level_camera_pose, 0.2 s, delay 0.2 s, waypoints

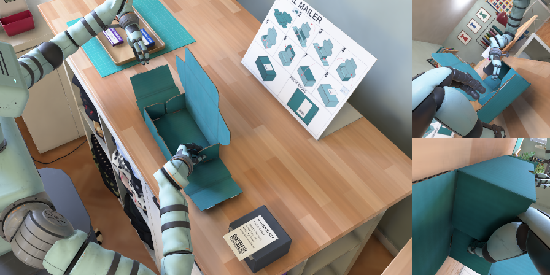R -10 1067 802, 74 52 42, -50 2 86, 0, tips 15 34 104, 17 44 104, 4 43 105. L -208 989 1125, 25 86 -45, -41 51 76, 54, tips 13 -6 104, 18 -73 106, 3 -72 105. Base. Camera 1108, 0 78 63, 100 0 0
R497767450574552542450502586000t500500500i500500500m500500500 L448747531525586455459551576054t500500500i500500500m500500500 B500500500

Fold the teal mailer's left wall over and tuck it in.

R498768450575550543450501586000t504532481i498481490m500487491 L448763531524586455459551576060t500503500i500497500m500498500
